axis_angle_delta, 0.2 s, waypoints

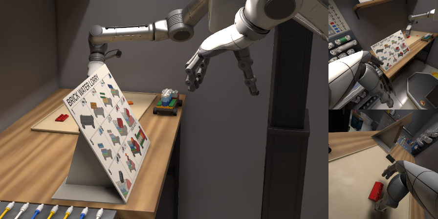R 622 -259 54, 0 0 -100, -26 97 0, 83, tips 11 2 134, 25 100 135, 7 101 135, -11 44 71. L 30 499 345, -7 -33 -94, -98 19 0, 104, tips 9 10 133, 25 -112 135, 6 -113 135, -11 -113 131. Base. Camera -87 1430 578, 24 -92 -30, -97 -26 2

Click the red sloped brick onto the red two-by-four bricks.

right position: 0.1 0.1 -0.1; rotation: -0.01 0.00 -1.00 16.0; gripper: 8.3; thumb: -0.1 0.0 0.0; index: 0.0 0.0 0.0; middle: 0.0 0.0 0.0; ring: 0.0 0.0 -0.1
left position: 0.1 0.1 0.0; index: 0.0 0.0 0.0
base: 0.0 0.0 0.0
